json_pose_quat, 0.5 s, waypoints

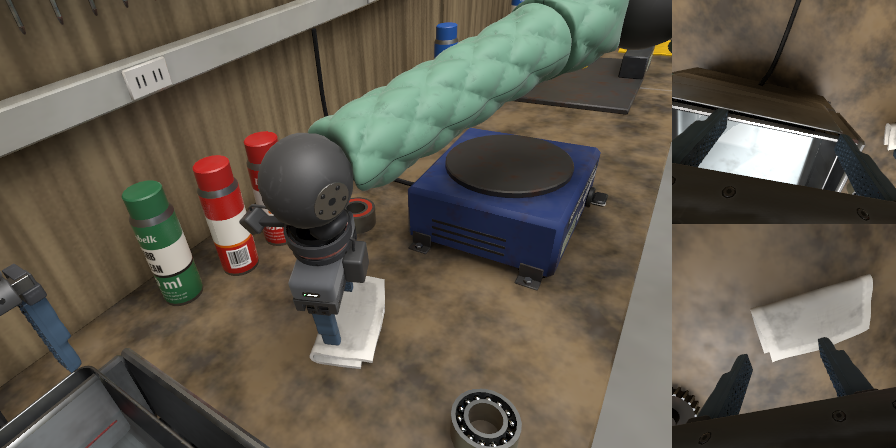R 797 -13 87, 6 -16 -99, 36 -92 17, 68. L 864 302 234, 0 0 -100, 0 -100 0, 110. Camera 532 288 499, 52 -63 -58, -81 -57 -11
{"right": {"position": [0.797, -0.013, 0.087], "rotation": [0.082, 0.979, 0.188, 0.015], "gripper": 0.068}, "left": {"position": [0.864, 0.302, 0.234], "rotation": [0.000, -1.000, 0.000, 0.001], "gripper": 0.110}}

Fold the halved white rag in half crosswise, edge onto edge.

{"right": {"position": [0.795, -0.008, 0.067], "rotation": [0.082, 0.979, 0.188, 0.018], "gripper": 0.050}, "left": {"position": [0.863, 0.302, 0.234], "rotation": [0.001, -1.000, -0.001, 0.001]}}
